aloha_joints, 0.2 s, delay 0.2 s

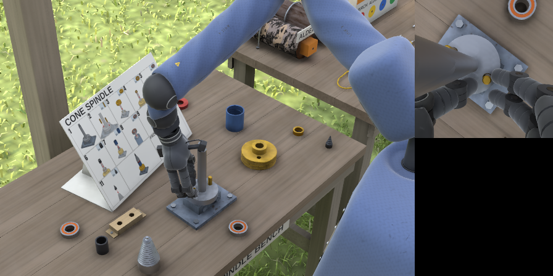R joints 115 14 -123 107 -71 24 52, 664 -56 93, -16 -20 -97, -56 82 -8, 15, tips 0 -19 177, 15 19 178, -15 17 178. Torso joints 571. Base. Camera -255 856 1297, 53 -57 -62, -73 -69 1
[2.003, 0.245, -2.154, 1.867, -1.230, 0.421, 0.913, 0.10, 0.000, -0.019, 0.177, 0.015, 0.019, 0.178, -0.015, 0.017, 0.178, 0.571, 0.000, 0.000, 0.000]

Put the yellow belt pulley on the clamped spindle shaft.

[2.106, 0.171, -2.147, 1.848, -1.278, 0.528, 0.668, 0.23, 0.000, -0.032, 0.177, 0.015, 0.032, 0.178, -0.015, 0.031, 0.178, 0.571, 0.000, 0.000, 0.000]
